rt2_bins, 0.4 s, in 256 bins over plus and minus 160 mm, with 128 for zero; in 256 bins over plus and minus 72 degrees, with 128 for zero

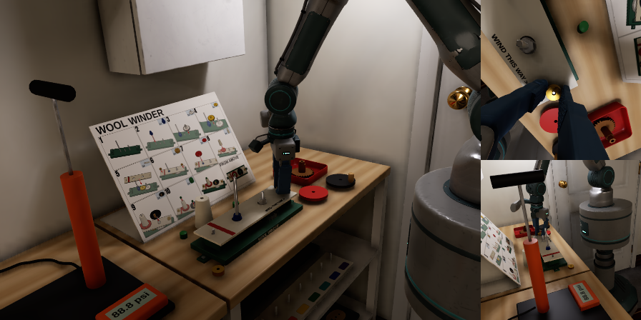R 481 129 61, 10 -8 -99, 77 -63 12, 24. Base. Camera -129 870 517, 66 -65 -37, -71 -70 -6

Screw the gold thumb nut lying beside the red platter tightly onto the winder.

0 128 127 128 128 128 126 158 128 128 128
